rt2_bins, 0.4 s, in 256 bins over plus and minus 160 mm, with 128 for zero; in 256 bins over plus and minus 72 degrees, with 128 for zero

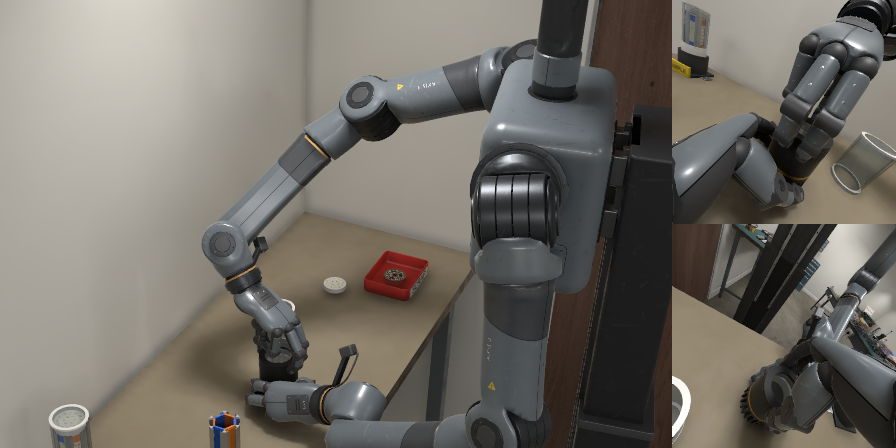R 454 -4 90, -1 1 -100, -92 39 2, 59, tips 16 10 124, 27 85 125, 6 86 124, -13 40 60. L 449 1 23, 38 -78 -50, -90 -44 0, 60, tips 18 -10 123, 27 -86 125, 6 -86 125, -14 -43 56. Camera 0 1388 1198, 22 -84 -50, -96 -26 3

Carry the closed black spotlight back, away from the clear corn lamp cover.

0 130 128 128 127 128 45 138 128 128 128 128 128 128 128 128 128 128 129 125 128 128 128 128 128 128 134 128 128 128 128 128 128 128 128 128 128 128 128
